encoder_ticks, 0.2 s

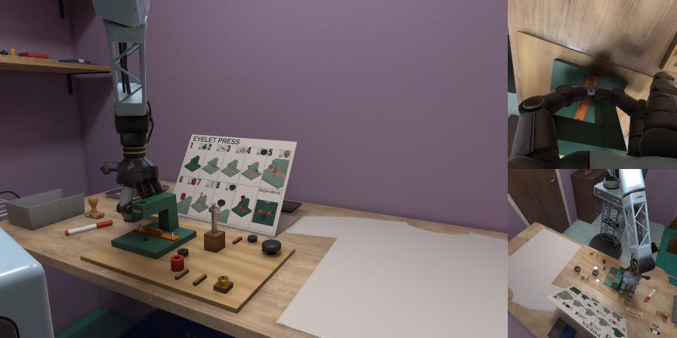R joints -37 64 17 73 -22 46 33, 611 600 69, 0 -1 -100, 88 48 0, 11, tips 0 -20 158, 30 110 169, 0 14 160, -30 101 174. Torso joints 695. Base. Camera 140 -244 405, 73 65 -21, 66 -75 0
1622,2776,2247,2881,1794,2575,2420,11,0,-20,158,30,110,169,0,14,160,-30,101,174,695,0,0,2048

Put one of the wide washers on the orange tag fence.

1621,2780,2246,2879,1794,2573,2420,0,0,-18,156,30,111,168,0,9,158,-30,101,174,695,0,0,2048
